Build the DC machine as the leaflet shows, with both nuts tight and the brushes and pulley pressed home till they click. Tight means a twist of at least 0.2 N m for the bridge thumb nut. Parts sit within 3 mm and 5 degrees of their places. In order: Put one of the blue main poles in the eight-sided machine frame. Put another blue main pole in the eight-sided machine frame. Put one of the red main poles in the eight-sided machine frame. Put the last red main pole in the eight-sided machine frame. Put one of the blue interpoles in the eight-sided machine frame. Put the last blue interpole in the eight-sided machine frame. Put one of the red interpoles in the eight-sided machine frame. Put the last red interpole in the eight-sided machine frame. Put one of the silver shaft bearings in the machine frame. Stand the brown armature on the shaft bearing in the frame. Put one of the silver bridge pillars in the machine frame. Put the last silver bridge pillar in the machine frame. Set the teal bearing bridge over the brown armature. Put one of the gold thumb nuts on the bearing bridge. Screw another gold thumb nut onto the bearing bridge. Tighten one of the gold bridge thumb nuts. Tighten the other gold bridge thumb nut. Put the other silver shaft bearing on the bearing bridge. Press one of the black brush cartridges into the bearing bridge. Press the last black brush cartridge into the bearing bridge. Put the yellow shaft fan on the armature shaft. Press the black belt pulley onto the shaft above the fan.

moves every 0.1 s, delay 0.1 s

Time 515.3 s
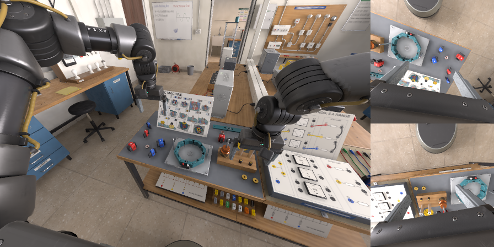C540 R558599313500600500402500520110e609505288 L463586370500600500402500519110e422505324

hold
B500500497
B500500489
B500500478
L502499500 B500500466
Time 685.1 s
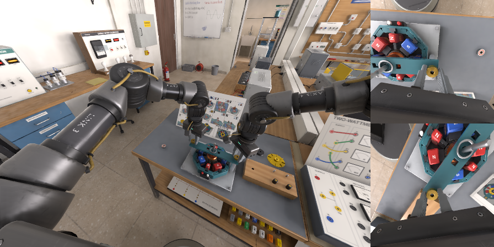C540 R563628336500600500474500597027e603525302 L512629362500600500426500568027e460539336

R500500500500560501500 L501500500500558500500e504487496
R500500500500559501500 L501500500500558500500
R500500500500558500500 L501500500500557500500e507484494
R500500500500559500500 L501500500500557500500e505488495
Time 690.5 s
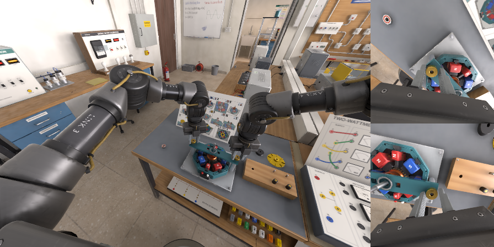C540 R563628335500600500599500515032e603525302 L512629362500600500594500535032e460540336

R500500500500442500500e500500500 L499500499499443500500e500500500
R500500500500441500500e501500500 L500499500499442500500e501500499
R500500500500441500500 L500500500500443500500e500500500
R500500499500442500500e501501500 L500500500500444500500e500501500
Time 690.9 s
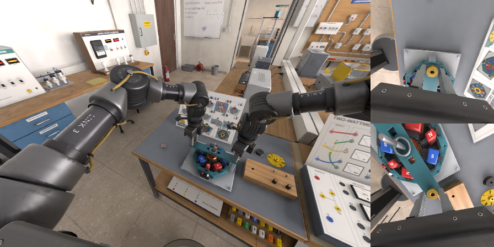C540 R563628336500600500564500577032e603525302 L512629362500600500548500588032e460540336

R500499499500442500500 L499500500500444500500e500499500
R500500500500441500500e502503500 L500500500500442500500e500500500
R500500501500442500500e501502500 L500499500500443500500e501500500
R500500500500445500500 L500500500499443500500e500501500
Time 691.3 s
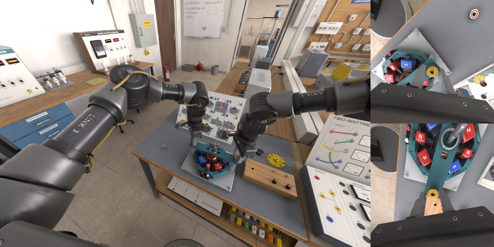C540 R563628335500600500486500599032e603525302 L512629362500600500470500595032e460540336

R500499500500464500500 L500499500499443500500e500501500
R500499499500486500468 L500500499500447500468
L500500499500466500500
R500500500500504500500 L500500500500490500500
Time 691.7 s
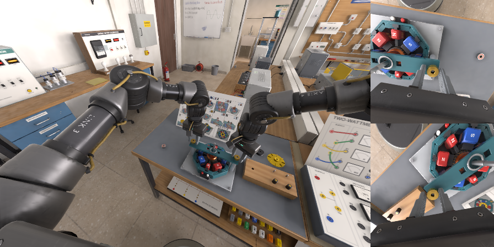C540 R563628335500600500438500579032e603524302 L512629362500600500411500545032e460541337

R501500499500523499500 L501499500500520500500
R501500499500545500500 L501499500500543500500e503487497
R501500499499557500500 L501499500500555500500
R501500499499560500500 L501499500500558500500
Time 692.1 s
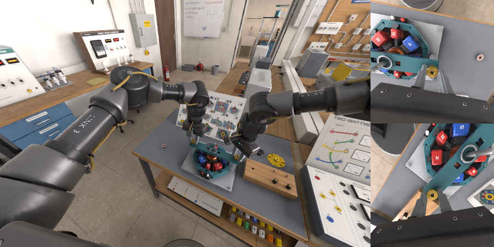C540 R563628336500600501464499593027e604526302 L512629362500600500420500560027e460540336

R501500499500560500500 L501499500500558499500
R501500498500560500500 L501499500500558499500e505484495
R501500498500560500500 L501499500500558500500
R501500498500560500500 L501499500501558500500
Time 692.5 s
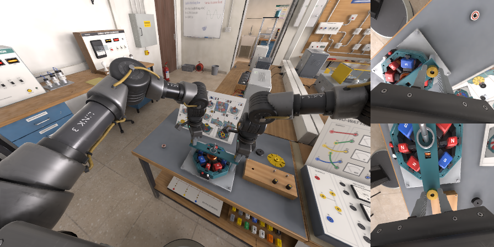C540 R563628336500600500554500584027e607532302 L512629362500600499499501600027e463532334

R501500498500559500500e504508500 L501499500501557500500e502494498
R501500498500560500500 L501499500500557500500
R501500498500559500500 L501499500500556499500e500499500
R500500498500559500500e501503500 L501499500501557499500e498501501
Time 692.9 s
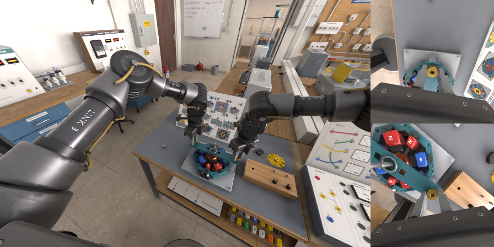C540 R563628336500600501599500516027e609535303 L512629361500600499572501570027e464530333

R500500498499559500500e499498500 L501499500501557499500e497503502
R500500498499560501500 L501499500500558499500
R500500498500560501500e501500500 L501499500500557499500e500497499
R500500498500560501500e500497500 L501499500501557499500e497502501
